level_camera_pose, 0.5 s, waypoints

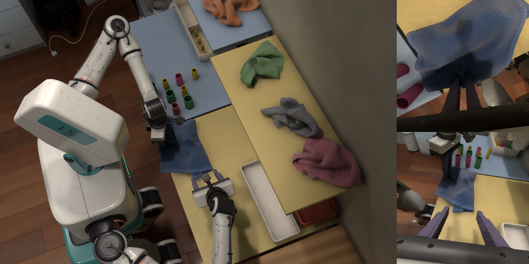R -97 1409 564, -25 71 66, 94 0 35, 72. L -270 1499 753, -6 100 0, 0 0 -100, 13. Base. Camera 1515, -8 88 47, 100 9 0
R476852391475571566594500535072 L433875438494600500500500400013 B500500500

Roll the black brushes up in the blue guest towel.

L433875439493600500500500400004
